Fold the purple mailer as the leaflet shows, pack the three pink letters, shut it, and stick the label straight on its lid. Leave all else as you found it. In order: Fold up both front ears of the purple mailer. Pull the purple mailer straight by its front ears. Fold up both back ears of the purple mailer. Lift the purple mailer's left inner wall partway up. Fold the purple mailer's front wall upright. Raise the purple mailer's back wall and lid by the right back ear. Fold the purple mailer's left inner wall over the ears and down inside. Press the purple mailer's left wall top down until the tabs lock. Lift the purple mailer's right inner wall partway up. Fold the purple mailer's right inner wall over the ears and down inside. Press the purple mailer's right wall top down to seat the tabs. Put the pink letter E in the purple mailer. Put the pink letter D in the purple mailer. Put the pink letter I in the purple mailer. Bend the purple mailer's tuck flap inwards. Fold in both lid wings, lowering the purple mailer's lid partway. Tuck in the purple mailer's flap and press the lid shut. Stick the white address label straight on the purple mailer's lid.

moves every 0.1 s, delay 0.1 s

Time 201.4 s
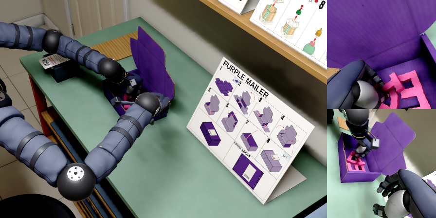C542 R489757531503598517519483597024t515528625i521566625m504566625r488567621l472569609e443721432 L470786589500600500434500425001t517465624i516442625m507455563r490457556l478458551e392742623

Lt500501500i500499500
Lt500502500i500498500
Lt500502499i499497499
Lt500503499i499497499
Lt499511500i499488500m500501505r500501504l501502503
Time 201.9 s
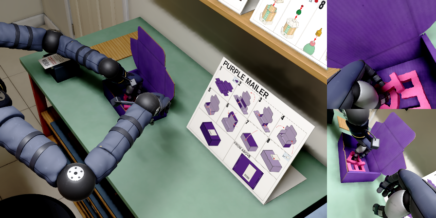C542 R489757531503598517519483597024t515528625i521566625m504566625r488567621l472569609e443721432 L470786590500600500434500425007t517468624i515438625m507455563r490457556l478458551e392742623

Li500491500m500501504l500501503
Lt499506500m500501508r500502507l500502505
Lt499502500i500499500m500500506
Lm500500506r500500503l500500502
Lr500500502l501500502
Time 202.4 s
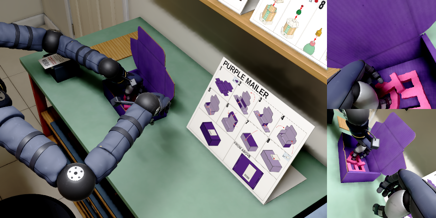C542 R489757531503598517519483597024t515528625i521566625m504566625r488567621l472569609e443721432 L470786590500600500434500425020t516478624i515429625m507457571r490460563l478461556e392742623

Lr500500502
Lr500500502
Ll500500502
Lr500500501
Rt500496500i499506501m500497498r500499500
Rt500484502i498519502m501485486r501488493l501495499
Rt500471501i496530501m502477467r502475476l506478487
